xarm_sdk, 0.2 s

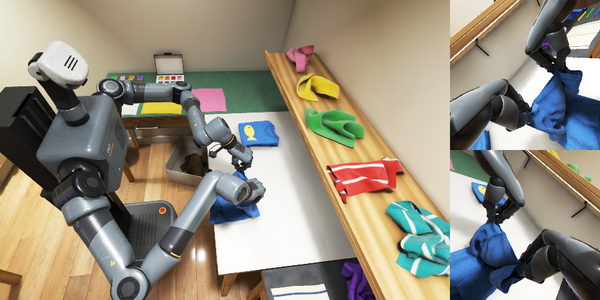R 597 -206 978, 2 0 -100, 88 47 2, 0, tips 16 36 124, 24 51 125, 6 51 126, -13 48 121. L 591 -75 975, 2 0 -100, -93 36 -1, 0, tips 17 -39 124, 24 -52 125, 6 -50 126, -13 -47 121. Base. Camera 418 -573 1721, 13 63 -77, 99 -14 5
right.set_servo_cartesian([597.5, -205.8, 977.9, 179.0, 0.5, 118.3])
right.set_gripper_position(0)
right.move_thumb(15.7, 35.7, 124.3)
right.move_index(23.8, 51.0, 125.1)
right.move_middle(5.6, 50.6, 126.3)
right.move_ring(-12.6, 47.9, 121.2)
left.set_servo_cartesian([591.4, -74.5, 975.3, -179.2, 0.5, -111.3])
left.set_gripper_position(0)
left.move_thumb(17.1, -39.1, 124.0)
left.move_index(23.9, -51.5, 125.3)
left.move_middle(5.6, -50.2, 125.7)
left.move_ring(-12.6, -47.3, 121.3)
base.move(0.0, 0.0, 0.0)

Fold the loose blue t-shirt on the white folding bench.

right.set_servo_cartesian([616.3, -205.0, 986.0, 177.9, 1.1, 118.3])
right.move_thumb(22.5, 76.7, 102.3)
right.move_index(21.8, 26.7, 112.9)
right.move_middle(5.6, 35.7, 117.1)
right.move_ring(-12.7, 48.7, 121.2)
left.set_servo_cartesian([608.9, -73.8, 982.8, -178.0, 0.9, -111.3])
left.move_thumb(22.7, -77.9, 101.8)
left.move_index(21.8, -26.5, 112.6)
left.move_middle(5.6, -36.5, 117.8)
left.move_ring(-12.6, -47.7, 121.3)
